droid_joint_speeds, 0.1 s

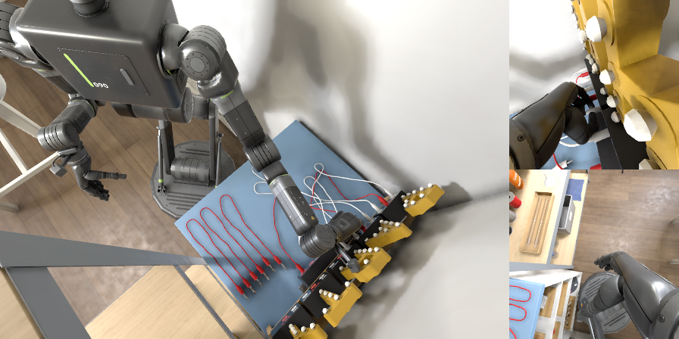R joints -14 8 -19 140 5 -101 90, 262 -90 122, 4 70 -72, 53 -62 -58, 96, tips 15 -12 123, 21 106 124, 4 106 125, -13 107 122, -28 104 102. L joints 21 29 26 67 -38 -92 109, 318 711 101, 9 41 -91, 78 -60 -19, 0, tips 14 -41 105, 18 -60 108, 7 -45 62, -10 -43 56, -22 -42 51. Torso joints 362. Base. Camera 450 380 940, -35 -1 -94, -11 99 3

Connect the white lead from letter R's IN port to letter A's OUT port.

[0.00, 0.00, 0.00, 0.00, 0.00, 0.00, 0.00, 0.00, 0.000, 0.000, 0.000, 0.000, 0.000, 0.000, 0.000, 0.000, 0.000, 0.000, 0.000, 0.000, 0.000, 0.000, 0.000, 0.00, 0.00, 0.00, 0.00, 0.00, 0.00, 0.00, 1.00, 0.000, 0.000, 0.000, 0.000, 0.000, 0.000, 0.000, 0.000, 0.000, 0.000, 0.000, 0.000, 0.000, 0.000, 0.000, 0.000, 0.000, 0.000, 0.00]
